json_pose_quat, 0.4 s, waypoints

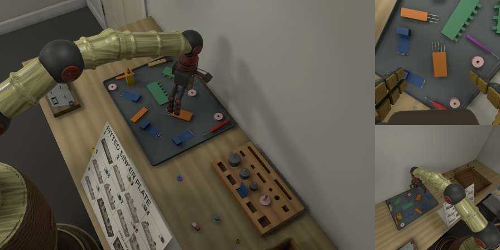R 735 292 104, -12 1 -99, 60 80 -6, 132. Base. Camera 566 -592 1196, 12 57 -81, 98 -22 -1
{"arm": {"position": [0.735, 0.292, 0.104], "rotation": [0.057, -0.316, -0.947, 0.014], "gripper": 0.132}, "base": [0.000, 0.000, 0.000]}

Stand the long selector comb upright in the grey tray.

{"arm": {"position": [0.693, 0.396, 0.067], "rotation": [0.093, -0.014, -0.995, 0.017]}}
